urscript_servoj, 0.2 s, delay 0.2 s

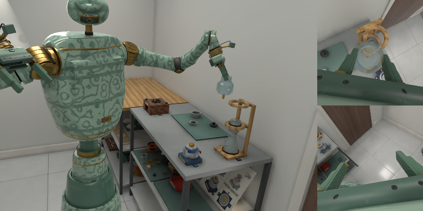R joints -35 62 93 143 -105 106 -26, 278 -377 473, 71 28 -65, 40 -92 4, 110. L joints 61 60 -23 100 105 -134 -93, 513 466 409, 47 18 -87, 36 -93 0, 53. Torso joints 422. Base. Camera 978 -705 673, -57 75 -34, 79 62 5
servoj([-0.6126, 1.0809, 1.6200, 2.4976, -1.8376, 1.8575, -0.4456]) # right
rq_move(0) # right
servoj([1.0612, 1.0456, -0.4080, 1.7493, 1.8397, -2.3471, -1.6261]) # left
rq_move(133) # left
set_torso([0.422])
set_base([0.000, 0.000, 0.0000])

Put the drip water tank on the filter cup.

servoj([-0.6124, 1.0804, 1.6194, 2.4969, -1.8368, 1.8570, -0.4466]) # right
servoj([1.1141, 0.9983, -0.4309, 1.7151, 1.8388, -2.3661, -1.6430]) # left
rq_move(156) # left
set_base([0.000, 0.000, -0.0004])
